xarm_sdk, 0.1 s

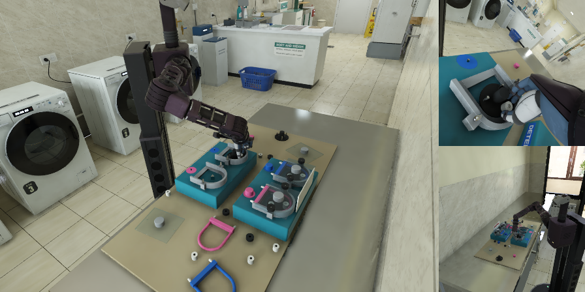R 289 -412 93, 0 0 -100, 42 91 0, 22, tips 12 22 105, 20 57 106, 5 56 105, -8 35 51, -18 34 46. Base. Camera 136 -1253 691, 7 83 -55, 99 -11 -5
arm.set_servo_cartesian([288.6, -412.3, 93.2, 179.9, 0.1, 155.1])
arm.set_gripper_position(237)
arm.move_thumb(12.2, 21.6, 104.6)
arm.move_index(20.2, 57.0, 105.7)
arm.move_middle(5.0, 56.4, 105.3)
arm.move_ring(-8.5, 34.7, 51.0)
arm.move_little(-18.4, 33.6, 46.2)
base.move(0.0, 0.0, 0.0)

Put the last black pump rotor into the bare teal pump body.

arm.set_servo_cartesian([289.1, -411.6, 95.8, 180.0, 0.1, 155.1])
arm.set_gripper_position(300)
arm.move_thumb(12.2, 16.6, 104.6)
arm.move_index(20.2, 62.0, 105.7)
arm.move_middle(5.0, 61.4, 105.3)
arm.move_ring(-8.5, 35.7, 54.0)
arm.move_little(-18.2, 32.7, 48.8)
